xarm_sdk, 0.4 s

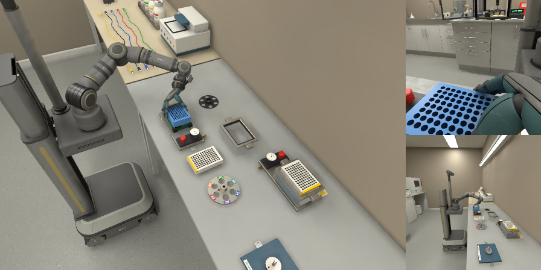R 424 -192 913, -3 -73 -68, -100 3 1, 81, tips 13 -13 102, 18 88 105, 3 82 106. Base. Camera 109 -1088 1820, 30 59 -75, 90 -44 1
arm.set_servo_cartesian([424.5, -191.7, 912.9, 179.0, -47.1, -91.0])
arm.set_gripper_position(850)
arm.move_thumb(13.1, -12.7, 101.6)
arm.move_index(17.7, 87.5, 104.8)
arm.move_middle(3.1, 82.2, 106.4)
base.move(0.0, 0.0, 0.0)

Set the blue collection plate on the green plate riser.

arm.set_servo_cartesian([423.9, -189.7, 905.6, 178.9, -46.4, -90.8])
arm.set_gripper_position(735)
arm.move_thumb(12.6, -3.4, 103.7)
arm.move_index(17.3, 76.0, 107.6)
arm.move_middle(3.6, 75.8, 106.6)
base.move(0.0, 0.1, 0.0)
